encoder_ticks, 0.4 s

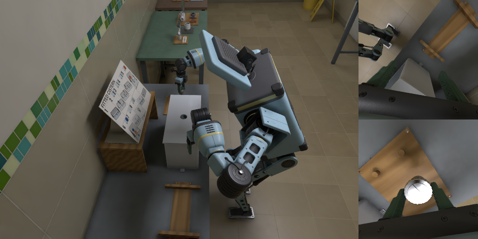R joints 104 72 -90 95 84 -76 -134, 483 -470 114, 0 0 -100, -38 -92 0, 54. L joints 145 67 -96 138 -70 94 9, 338 263 323, 0 0 -100, 89 45 0, 91. Torso joints 371. Base. Camera 338 1028 1264, 8 -71 -70, -100 -8 -4
3237,2868,1024,3123,3004,1184,521,54,3694,2807,961,3623,1247,3118,2149,91,371,0,0,2048

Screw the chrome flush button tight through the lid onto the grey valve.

3310,2885,1087,3193,3037,1054,387,45,3694,2806,961,3622,1247,3118,2149,91,371,0,0,2048
